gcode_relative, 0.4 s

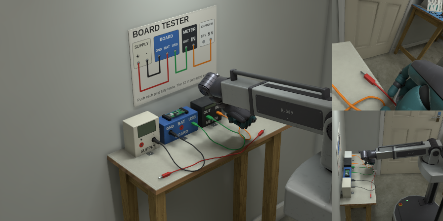R 593 -174 61, 20 -25 -95, -87 -48 -6, 5, tips 18 31 104, 18 64 105, 6 36 87, -9 31 78, -18 32 70. Base. Camera -550 1185 1041, 67 -58 -46, -67 -74 -4

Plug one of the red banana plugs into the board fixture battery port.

G91 G1 X-28.0 Y-52.6 Z-25.4 A-0.8 B0.3 C-13.4 S5.2
